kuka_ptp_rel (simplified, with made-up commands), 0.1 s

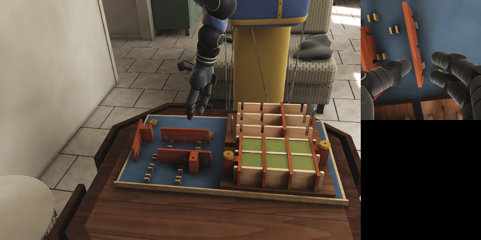R joints 112 28 -130 92 -71 8 -13, 853 -288 889, 6 -25 -97, -95 28 -13, 28, tips 0 -26 176, 15 24 178, -15 25 178. Torso joints 654. Camera 1769 -151 1493, -81 -17 -57, -14 99 -8

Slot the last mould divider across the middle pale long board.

PTP_REL {A1 -0.48, A2 -1.01, A3 -1.57, A4 -3.24, A5 -1.00, A6 2.30, A7 -6.03}
GRIP(28.2)
SET_torso({t1 -1.3})
